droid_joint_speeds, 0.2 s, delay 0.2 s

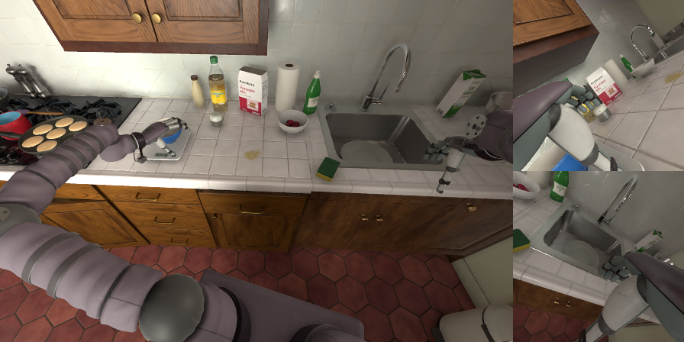R joints -25 5 -32 106 -19 32 1, 579 -363 188, 0 0 -100, 100 0 0, 114, tips 15 -24 137, 21 109 141, 4 109 141, -13 110 136, -28 111 118. L joints 95 52 81 86 9 37 -87, 596 532 71, 58 -28 -77, -69 34 -64, 107, tips 15 19 139, 21 -103 141, 4 -103 140, -13 -104 136, -28 -106 121. Torso joints 512. Camera 47 24 644, 63 19 -75, 29 -96 0

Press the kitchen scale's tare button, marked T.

[0.00, -0.01, 0.00, 0.00, 0.00, 0.00, 0.00, 0.00, 0.000, 0.000, 0.000, 0.000, 0.000, 0.000, 0.000, 0.000, 0.000, 0.000, 0.000, 0.000, 0.000, 0.000, 0.000, 0.03, -0.08, 0.04, -0.01, 0.05, 0.05, 0.08, 0.06, 0.000, 0.000, 0.000, 0.000, 0.000, 0.000, 0.000, 0.000, 0.000, 0.000, 0.000, 0.000, 0.000, 0.000, 0.000, -0.001]
